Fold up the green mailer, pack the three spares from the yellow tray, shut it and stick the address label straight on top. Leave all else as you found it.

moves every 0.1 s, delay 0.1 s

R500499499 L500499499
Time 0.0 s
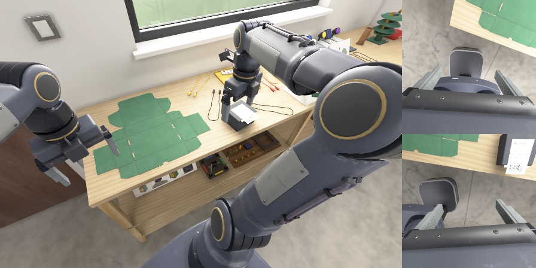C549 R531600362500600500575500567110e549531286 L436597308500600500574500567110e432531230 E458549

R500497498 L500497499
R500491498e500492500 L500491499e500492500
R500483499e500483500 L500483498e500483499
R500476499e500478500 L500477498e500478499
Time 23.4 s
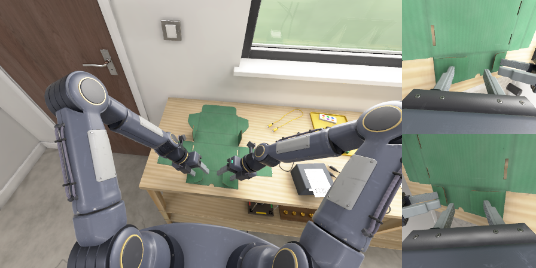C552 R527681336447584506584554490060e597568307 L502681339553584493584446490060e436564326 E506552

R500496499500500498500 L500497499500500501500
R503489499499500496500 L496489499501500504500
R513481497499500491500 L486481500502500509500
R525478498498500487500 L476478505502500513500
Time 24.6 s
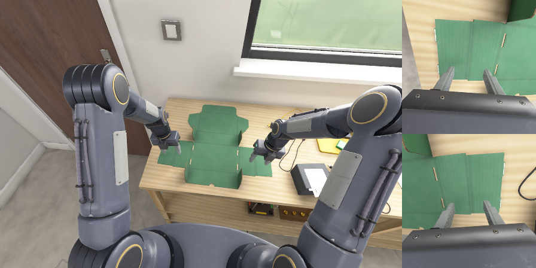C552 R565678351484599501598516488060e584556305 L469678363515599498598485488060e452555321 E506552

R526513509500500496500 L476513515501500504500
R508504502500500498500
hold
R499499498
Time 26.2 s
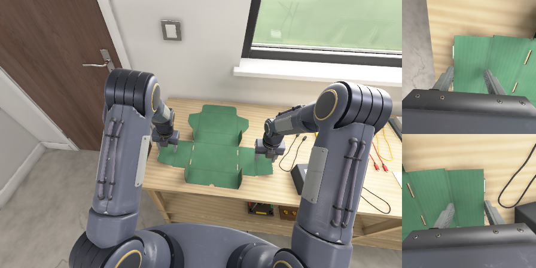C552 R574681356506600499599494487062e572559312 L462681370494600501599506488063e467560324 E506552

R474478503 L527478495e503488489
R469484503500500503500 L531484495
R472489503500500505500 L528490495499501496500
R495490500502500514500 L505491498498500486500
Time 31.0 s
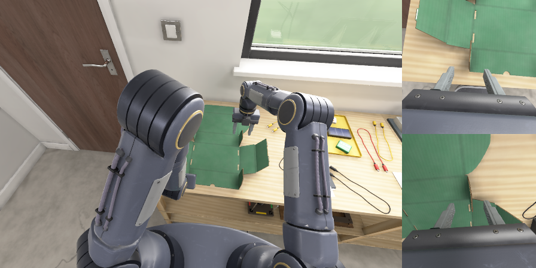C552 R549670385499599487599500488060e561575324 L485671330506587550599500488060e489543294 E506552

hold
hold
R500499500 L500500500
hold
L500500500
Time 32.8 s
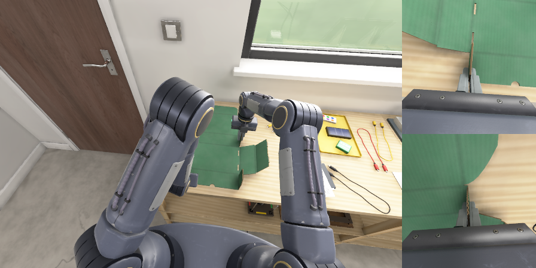C552 R550683386498599488599500487003e561583327 L487684337506587549599500487003e494555308 E506552

R501498499504500499500 L500493503482500502500
R500498499505500499500 L499490505476500503500
R500497498506500499500 L499489508471499504500
R500497498507499499500 L500490509468499505500
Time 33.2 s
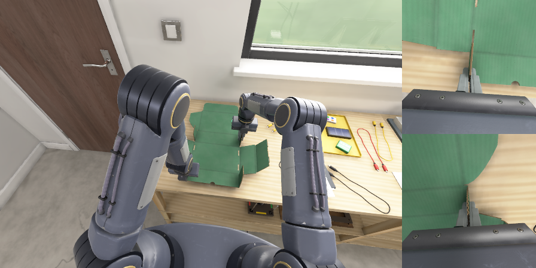C552 R550682386499600494599500486003e561580326 L487680339503598522599500487003e484548306 E506552

R500497497508499499500 L501491511466499505500
R499497496508499499500e504486493 L501492512464499505500
R499497496509498499500e503486493 L502493513463499505500
R499497496509498499500 L502496514465499504500
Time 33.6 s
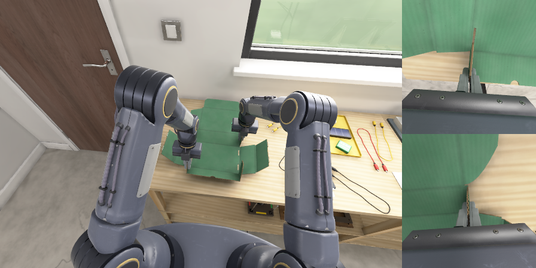C552 R551681385501600507599500486003e562573323 L487676344496596471599500486003e477554316 E506552

R499497496509498499500 L502498514466499504500
R499498496507499499500 L502501513468499504500
R499498497506498499500 L503502511472499504500
L502502505484499503500
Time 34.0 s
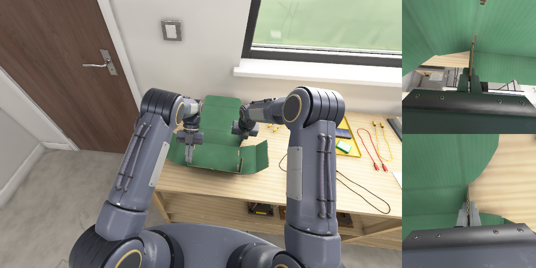C552 R550681384503598519599500486003e560567320 L488675351491570429599500487003e478579332 E506552

R499499498
hold
L501502498500500500500
hold
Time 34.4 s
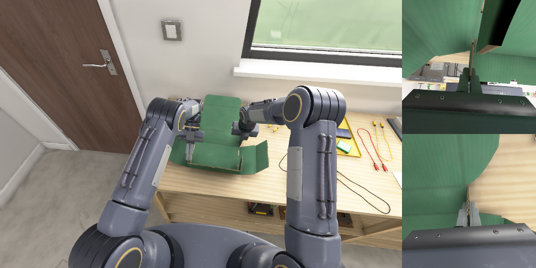C552 R550681384503598520599500487003e560566319 L488675351490563423599500487002e478590336 E506552

L501502498500500500526
hold
R499499499501499500500
hold
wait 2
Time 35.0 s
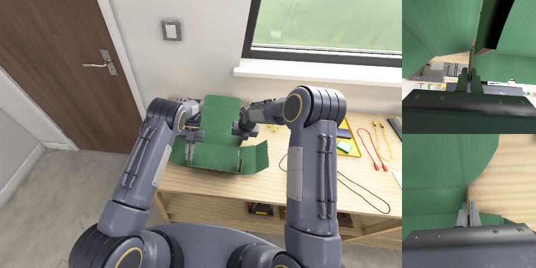C552 R550681384502598520599500487003e560566319 L488675351490563423599500487006e478590336 E506552

L500500499
hold
L500498502504500500500
R501499499504500499500 L501494512518500498500
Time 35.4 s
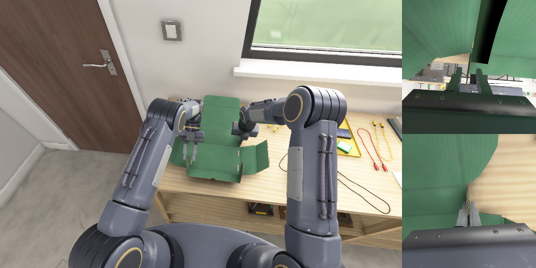C552 R550680384502598520599500487003e560566319 L488676351490563423599500487028e478591336 E506552

R500498498508500498500 L503491526531500496500
R500497496513499498500 L506493542537500495500
R499497495516499498500 L508500557537500495500
R499497495516500498500 L509507567534500495500
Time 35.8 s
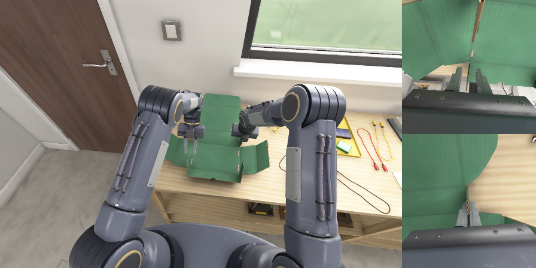C552 R550680384503596526599500487003e557563317 L489674359493584446599500487028e477574330 E506552

R499498496514500497500 L508510565529500496500e505507502
R499498497508500498500 L505507540517500498500
R500499499 L502502514
hold
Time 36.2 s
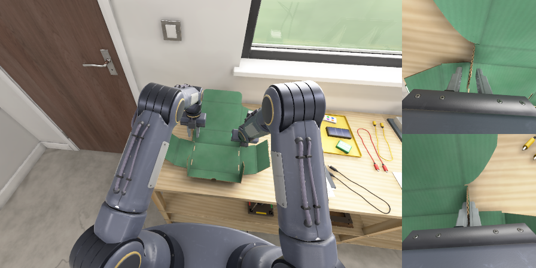C552 R550679382506589545599500487003e545560314 L493676385498599487599500488028e479574330 E506552

hold
L500500498
L500500498500500500472
L501500498
L502500497500501499500
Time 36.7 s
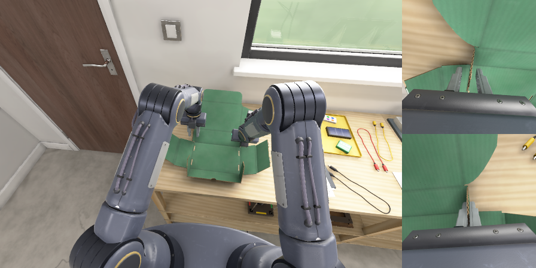C552 R550679382506589545599500487003e545560314 L493677387498599489599500488028e479574330 E506552

L502500497
hold
hold
R501500499
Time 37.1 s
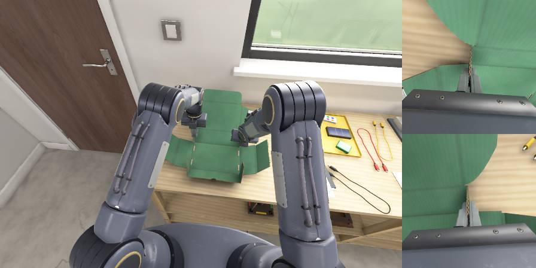C552 R550679382506589545599500487003e545560314 L494677386499599489599499487003e479573329 E506552

hold
L499500499500500501500
hold
hold
R501500499501500499526
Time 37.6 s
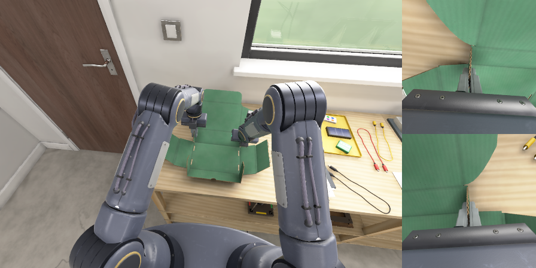C552 R550679382505589545599500487003e546560314 L494677386499599489599499486002e479573330 E506552

hold
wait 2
L499500499
hold
R498497494501500500500 L500500499502500500500
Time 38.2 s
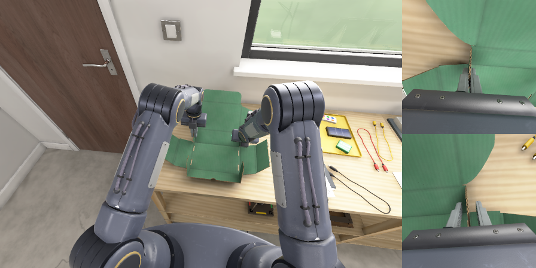C552 R550679382506589546599500487029e545560314 L493677386499599488599500487002e479574330 E506552

R497492475502500500500 L500500497506500499500
R495487455502500500500 L499500496510500499500
R494485445503501500500 L499500495511501499500
R494488443503501499500 L499500495511501499500
